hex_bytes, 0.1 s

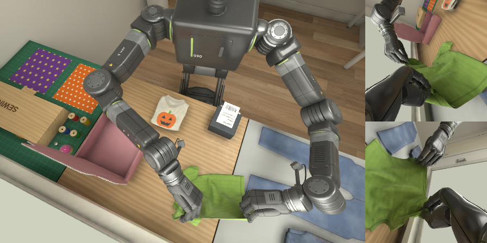R 4 590 -66, -16 79 -60, 90 -13 -42, 0, tips 14 47 122, 21 58 127, 4 55 125, -13 48 122, -27 50 109. L 217 629 -70, -20 87 -46, 96 8 -25, 0, tips 17 -50 120, 22 -60 126, 4 -54 124, -12 -49 120, -28 -53 110. Base. Camera 779, -1 93 37, 100 1 0

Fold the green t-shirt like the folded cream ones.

80F7E57837D780C813FFF8008008008008008008008008008008008008008008008167EA78883081C7E3FFF800800800800800800800800800800800800800800800800800800
